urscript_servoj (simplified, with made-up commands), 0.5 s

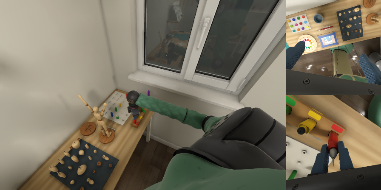R joints 11 43 -27 114 44 -100 145, 604 -329 896, 0 0 -100, -95 32 0, 19. L joints 144 61 -115 120 123 -99 56, 563 309 1551, 0 0 -100, 0 -100 0, 110. Torso joints 888. Base. Head -37 43. Camera 127 -49 1652, 58 -43 -69, -60 -80 0
right: servoj([0.1935, 0.7513, -0.4632, 1.9925, 0.7695, -1.7469, 2.5224])
right: rq_move(210)
left: servoj([2.5198, 1.0635, -1.9985, 2.0959, 2.1509, -1.7212, 0.9797])
left: rq_move(0)
set_torso([0.888])
set_base([0.000, 0.000, 0.0000])
set_head([-0.6396, 0.7592])

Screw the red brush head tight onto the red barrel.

right: servoj([0.2047, 0.7695, -0.4862, 1.9976, 0.7771, -1.7323, 2.4526])
right: rq_move(175)
left: servoj([2.5200, 1.0624, -1.9983, 2.0944, 2.1515, -1.7221, 0.9792])
set_base([0.000, 0.000, 0.0001])
